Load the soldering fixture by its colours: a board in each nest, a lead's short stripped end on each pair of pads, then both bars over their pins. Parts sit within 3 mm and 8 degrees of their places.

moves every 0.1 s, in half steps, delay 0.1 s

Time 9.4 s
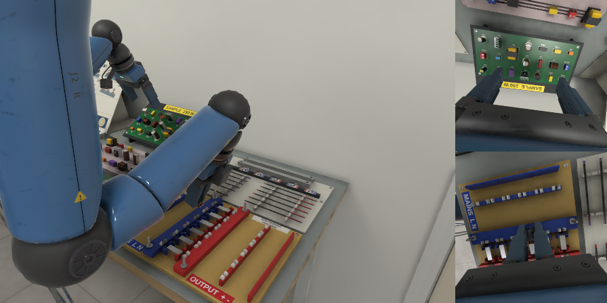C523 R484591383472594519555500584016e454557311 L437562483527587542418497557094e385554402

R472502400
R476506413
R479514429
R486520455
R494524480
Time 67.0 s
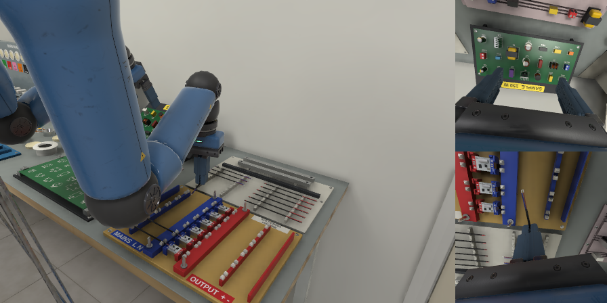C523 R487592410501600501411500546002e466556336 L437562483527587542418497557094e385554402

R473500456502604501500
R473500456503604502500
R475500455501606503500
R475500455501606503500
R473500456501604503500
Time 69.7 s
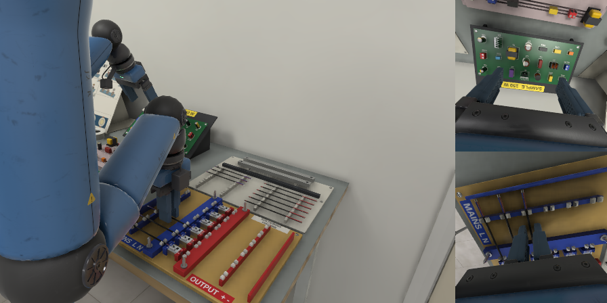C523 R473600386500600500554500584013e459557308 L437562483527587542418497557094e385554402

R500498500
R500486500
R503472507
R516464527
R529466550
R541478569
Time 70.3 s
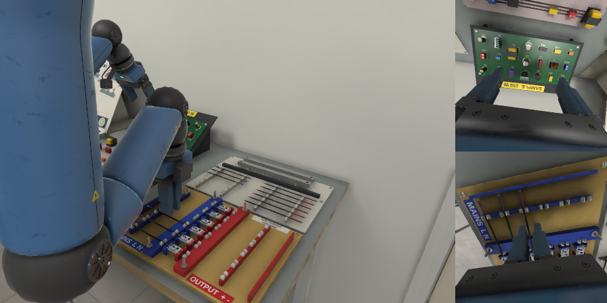C523 R475594389500600500555499584013e460557316 L437561483527587542418497557094e385554402

R547492581
R551498586
R551500586
R550500585
R548498584
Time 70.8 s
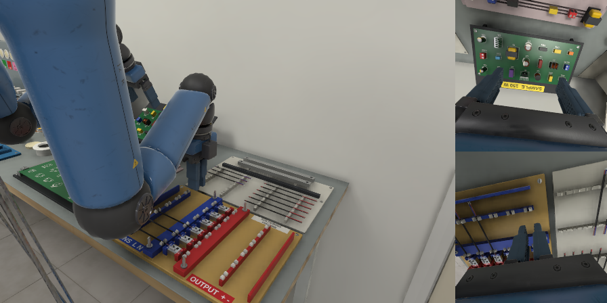C523 R489592412500600500555500584013e467555341 L437562483526587542418497557094e385554402

R548498584
R547502581
R541508569
R532514554
R520518532
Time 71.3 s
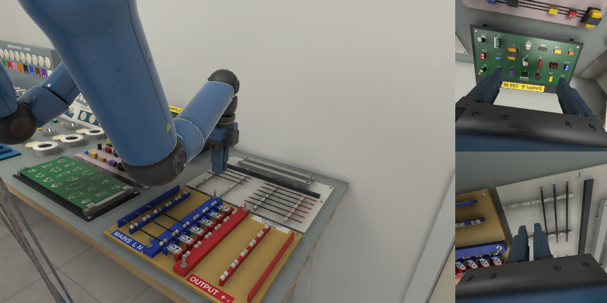C523 R501593433500600500555500584013e475547360 L437562484526587542418497557094e385554402

R508520513
R502514504
R500508500
hold
hold
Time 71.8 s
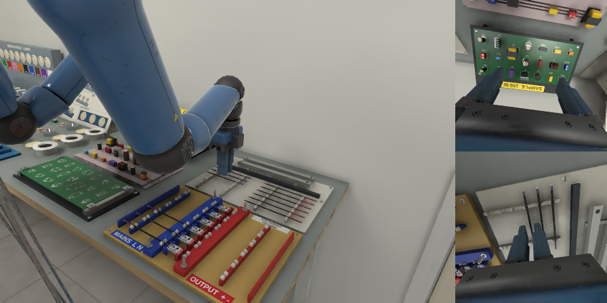C523 R503597437500600500554500584013e476546361 L437562483527587542418497557094e385554402

hold
R500506500
R500514500
R500518500
R498516499
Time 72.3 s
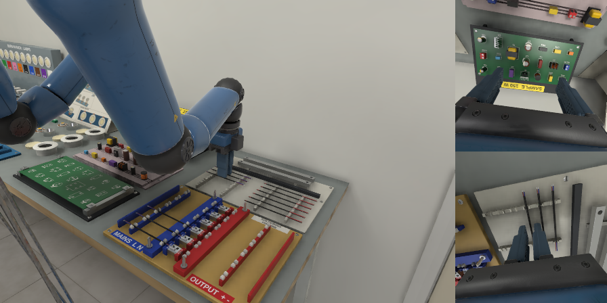C523 R503599437500600500554500584013e476546361 L437562483527587542418497557094e385554402

R498512499
R499506502500500500487
hold
R500500500
hold
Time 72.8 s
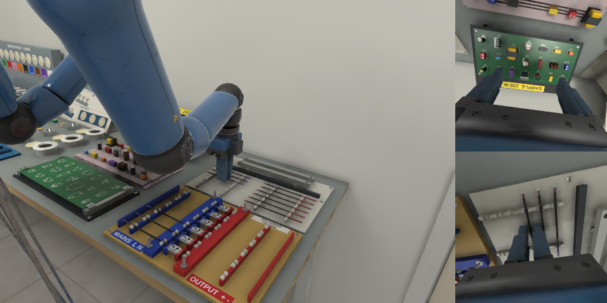C523 R503602437500600500554500584013e476546361 L437562483527587542418497557094e385554402

hold
hold
R500496500
R500484500
R498470496500498500500
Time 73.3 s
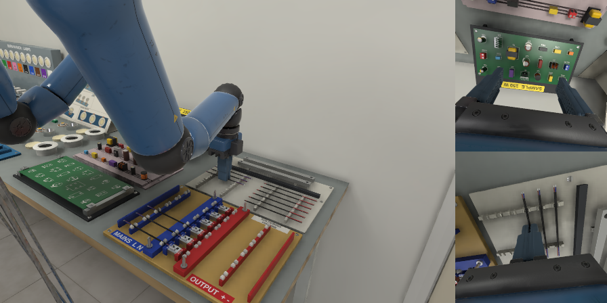C523 R503601437500600500554500584002e476546361 L437562483527587542418497557094e385554402

R488458478500486500500
R477454461499466502500
R473468454499436502500
R475486455500408500500
R475498458500396500500
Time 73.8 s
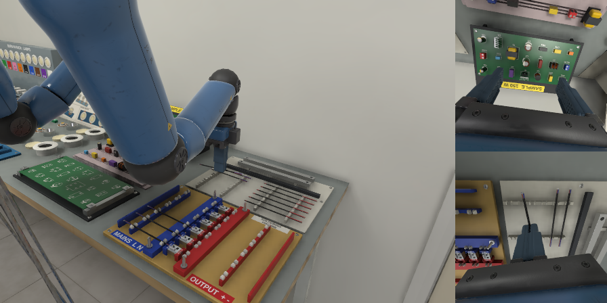C523 R498592429500600500521500598002e472551353 L437562483527587542418497557094e385554402

R475500458498396499500
R475500458498396499500
R475500458500396500500
R475500458499396502500
R475500458500394500500
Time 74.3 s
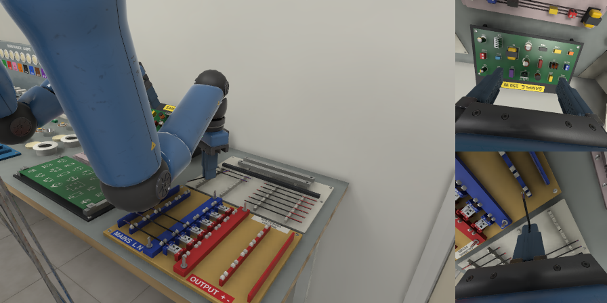C523 R491592417500600500429500571002e468555342 L437562483527587542418497557094e385554402

R477500459500394500500
R477500459498396499500
R477500459501396498500
R475500458503396499500
R475500458501396498500
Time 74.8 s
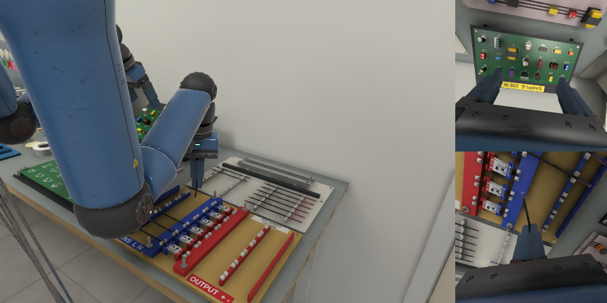C523 R485592405500600501402500479002e464557330 L437562483527587542418497557094e385554402

R477502459499400497500
R477506459498418499500
R477512459497440501500
R482518469497466501500
R489522483
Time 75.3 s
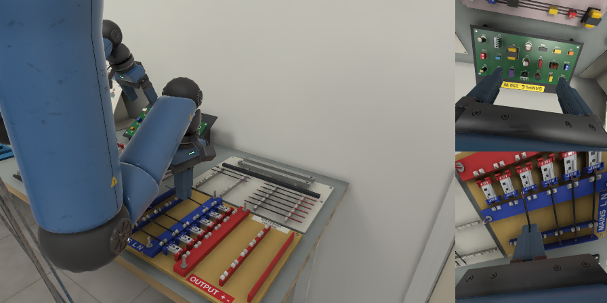C523 R478594394500600500443501418002e461557318 L437562483527587542418497557094e385554402

R495516492
R499508497
hold
hold
hold
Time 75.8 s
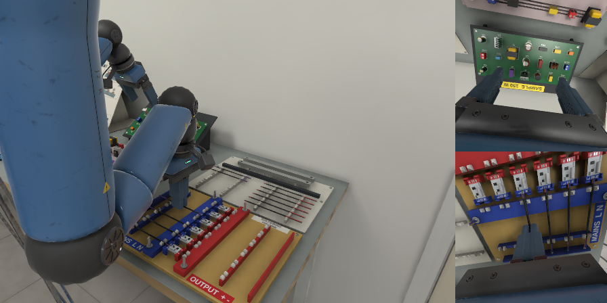C523 R477597392500600500445500417002e460557317 L437562483527587542418497557094e385554402

R500504500
R500508500
R500512500
R500514500
R501510498
R500506500500500500511
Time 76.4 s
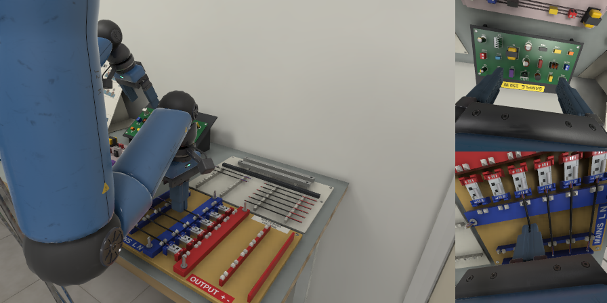C523 R477599392500600500445500417002e460557316 L437562483527587542418497557094e385554402

hold
R500500500
hold
hold
hold
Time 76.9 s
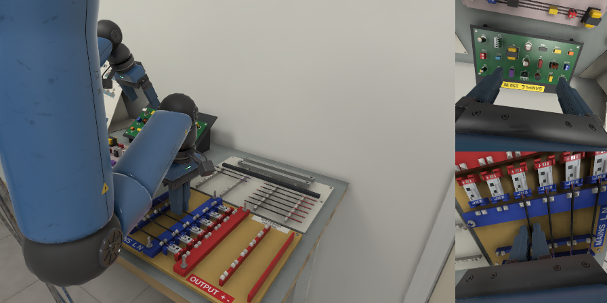C523 R478600392500600500445500417014e460557316 L437562483527587542418497557094e385554402

R500498500
R501484503
R506468509
R520462535
R537468565
R548482584
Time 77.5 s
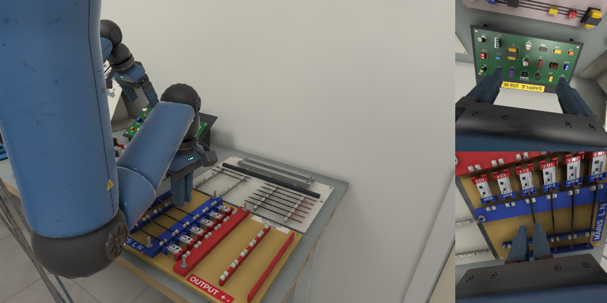C523 R481594398500600500445500417013e463557326 L437561483527587542418497557094e385554402

R553494592
R555498595
R556500594
R554500593
R553500592
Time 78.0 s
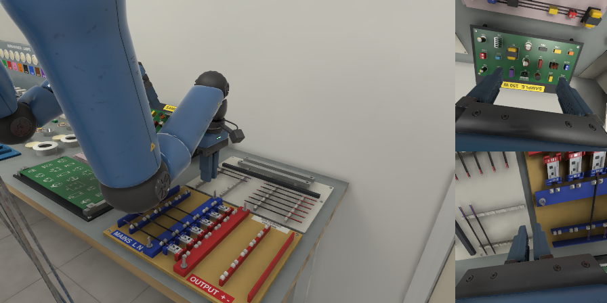C523 R495592423500600499445499417013e472551352 L437562483526587542418497557094e385554402

R546506583
R537512567
R525518542
R511522519
R504518505
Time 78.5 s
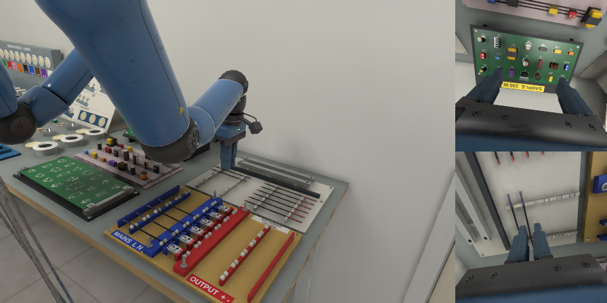C523 R506595441500600499445499417013e478543367 L437562484526587542418497557094e385554402

R500508500
hold
R498502499
hold
hold
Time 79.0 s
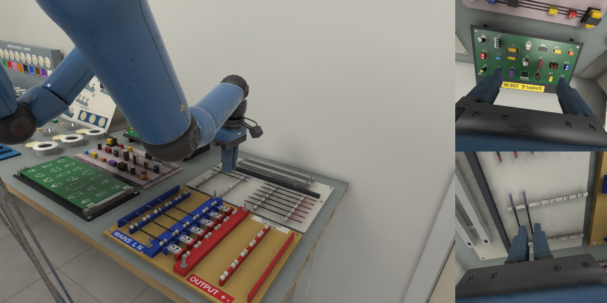C523 R506597441500600500445500417013e478543366 L437562483527587542418497557094e385554402

R500506500
R498514499
R498518499
R500516500
R500510500
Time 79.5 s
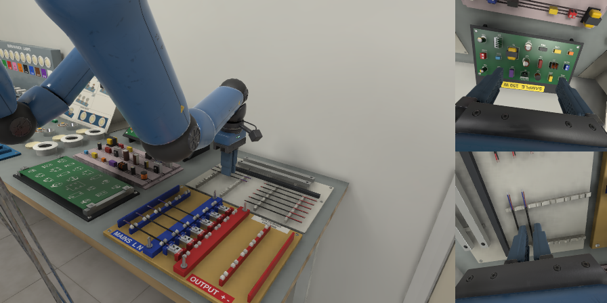C523 R506600441500600500445500417013e478543366 L437562483527587542418497557094e385554402

R500506500500500500487
hold
hold
hold
hold
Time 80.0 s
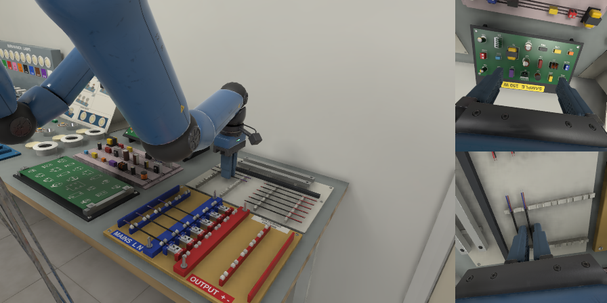C523 R506602441500600500445500417008e478543366 L437562483527587542418497557094e385554402

hold
R500498500
R500486500
R498470496500502500500
R489456481500514500500
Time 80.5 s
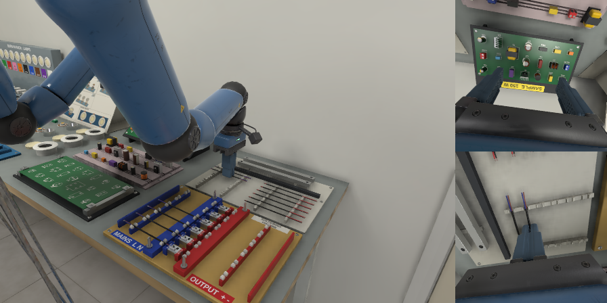C523 R506600441500600500445500417002e478543366 L437562483527587542418497557094e385554402

R479452462500534500500
R476468456500566500500
R475488458499592502500
R476498460499602502500
R477500461500604500500
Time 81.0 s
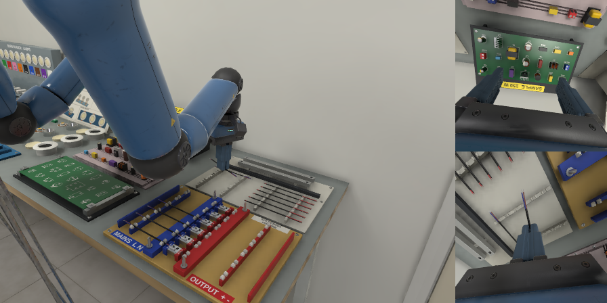C523 R500592431500600500409500459002e474549356 L437562483527587542418497557094e385554402

R477500461500604500500
R477500459499604502500
R477500459499604502500
R477500461500606500500
R477500461500606500500
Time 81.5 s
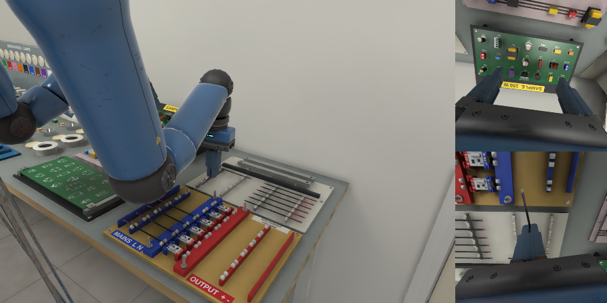C523 R494592420500600500416500554002e469553346 L437562483527587542418497557094e385554402

R477500461499604502500
R477500461499604502500
R477500461500604500500
R479500460500604500500
R479502460500600500500
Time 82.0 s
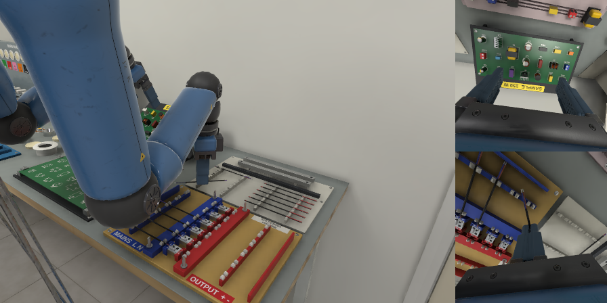C523 R488592410500600500500500600002e465556335 L437562483527587542418497557094e385554402

R479506460500582500500
R477512461499562502500
R483518472499534502500
R489520483500512500500
R495516492
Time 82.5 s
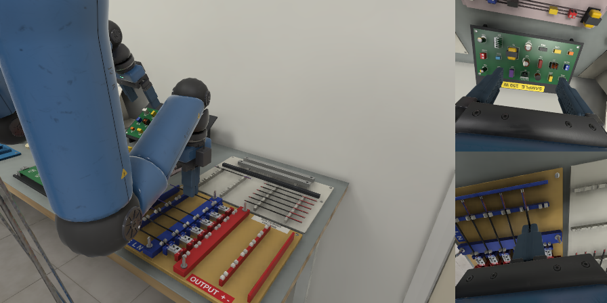C523 R482595400500600500555500584002e462557325 L437562483527587542418497557094e385554402

R501508498
R502502501
R500500500
hold
hold
R500504500
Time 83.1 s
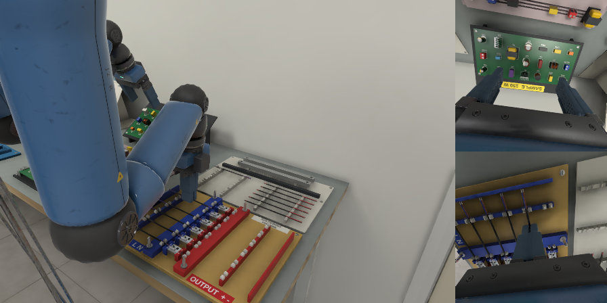C523 R482597400500600500555500584002e462557325 L437562483527587542418497557094e385554402

R500508500
R500512500
R500512500
R500510500
R500508500500500500511
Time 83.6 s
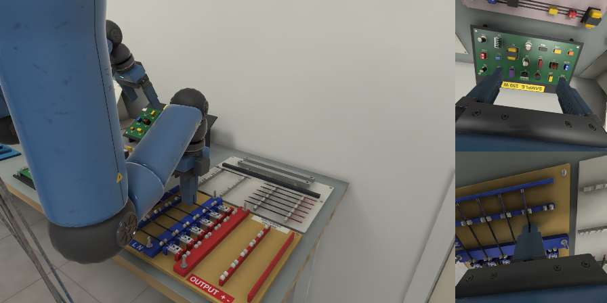C523 R482599400500600500555500584002e462557324 L437562483527587542418497557094e385554402

hold
hold
hold
hold
hold
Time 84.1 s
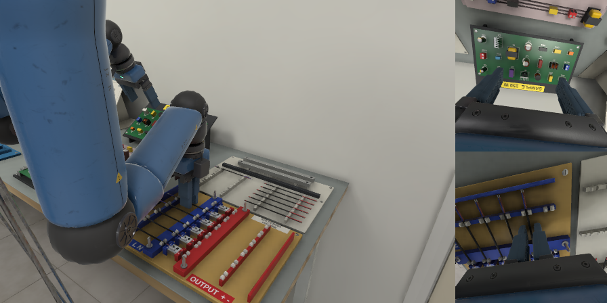C523 R482600400500600500555500584013e462557324 L437562483527587542418497557094e385554402

R500496500
R500484500
R505470508
R520464532
R536466559
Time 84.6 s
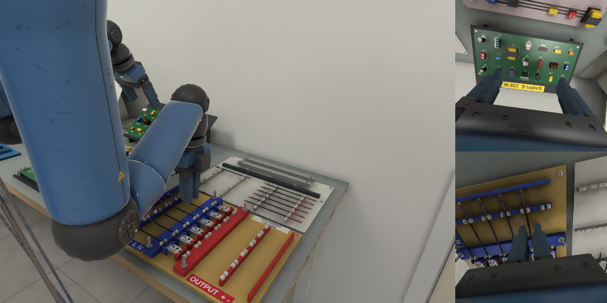C523 R484595403500600500555500584013e463557328 L437562483527587542418497557094e385554402

R544480579
R550494588
R553500592
R553498592
R554498590
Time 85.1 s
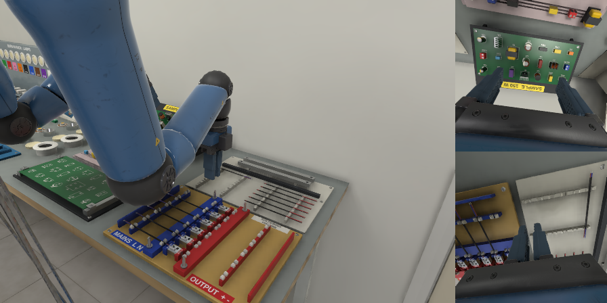C523 R496592424500600499555501584013e470553348 L437562484526587542418497557094e385554402

R550500588
R542506578
R535514563
R523520539
R511522517
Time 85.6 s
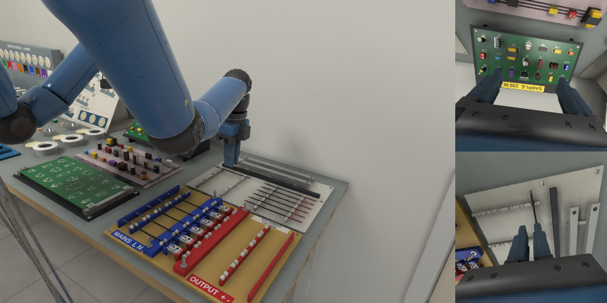C523 R508595445500600499555501584013e480540371 L437562484526587542418497557094e385554402

R502516504
R500508500
hold
hold
hold
R500508500
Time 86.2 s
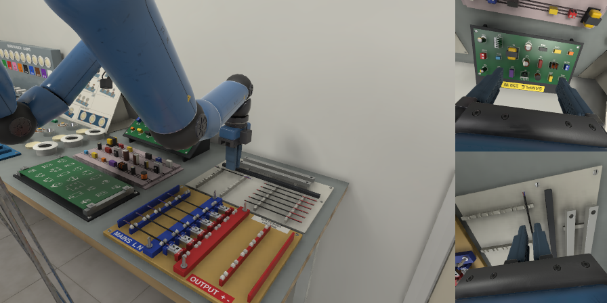C523 R509597446500600500555500584013e480540371 L437562483527587542418497557094e385554402

R500516500
R498518499
R500516500
R500512500
R500506500500500500487
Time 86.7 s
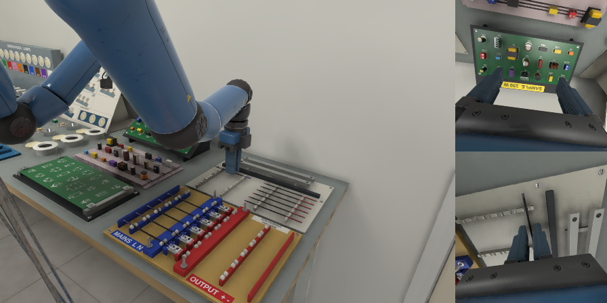C523 R509601446500600500555500584013e480539371 L437562483527587542418497557094e385554402

hold
hold
hold
R500498500
R498486499
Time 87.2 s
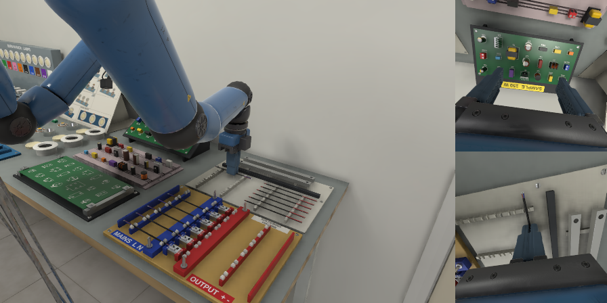C523 R509602446500600500555500584003e480539371 L437562483527587542418497557094e385554402

R498470496500496500500
R489458481500482500500
R481454464500464500500
R477466459500436500500
R479486460500410500500
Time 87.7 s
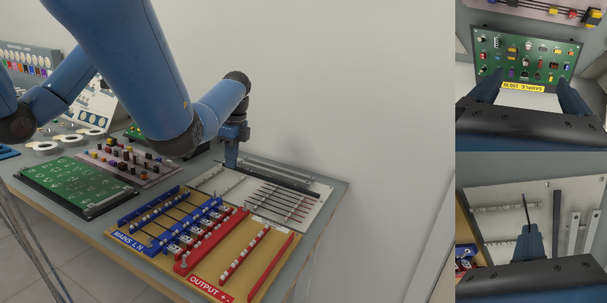C523 R506593441500600501537499593002e478544365 L437562484527587542418497557094e385554402

R479498462498398499500
R479500462498396499500
R479500462499396502500
R479500462499396502500
R479500462500396500500
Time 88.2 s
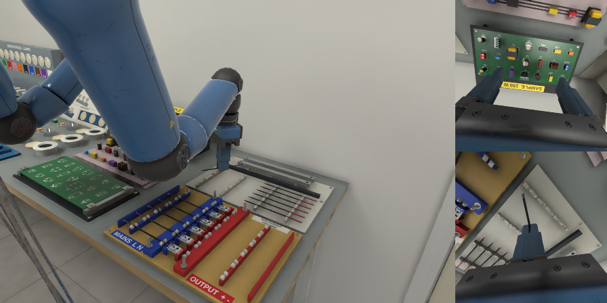C523 R500592431500600500444499583002e474550355 L437562484527587542418497557094e385554402

R479500462500396500500
R479500462500396500500
R478500464500396500500
R478500464500396500500
R481500464498396499500
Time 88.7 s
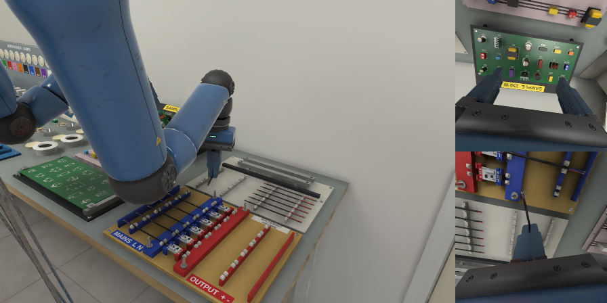C523 R494592420499600500400499499002e470553346 L437562483527587542418497557094e385554402

R481500464500396500500
R481502464500402500500
R479506462500418500500
R479510462500436500500
R483518472500464500500
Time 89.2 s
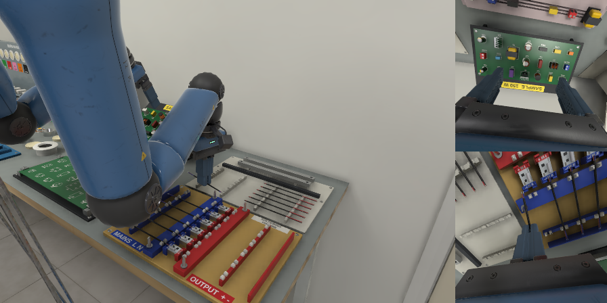C523 R489593410500600500437500422002e466556335 L437562483527587542418497557094e385554402

R489522483
R497516493
R500508500
R500502500
hold
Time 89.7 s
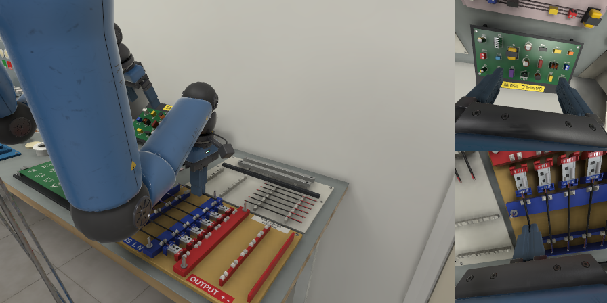C523 R487597407500600500445500416002e465557332 L437562483527587542418497557094e385554402

hold
R500504500
R500508500
R501512498
R501512498
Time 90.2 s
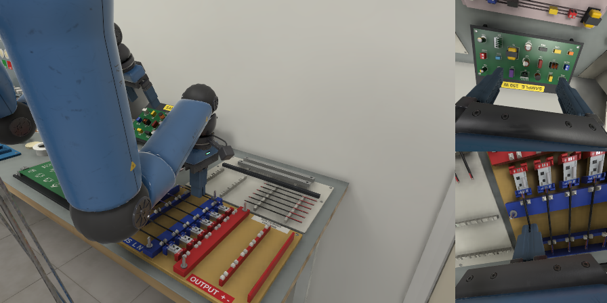C523 R487598407500600500445500417002e465557332 L437562483527587542418497557094e385554402

R500510500
R500506500500500500511
R500504500
hold
hold
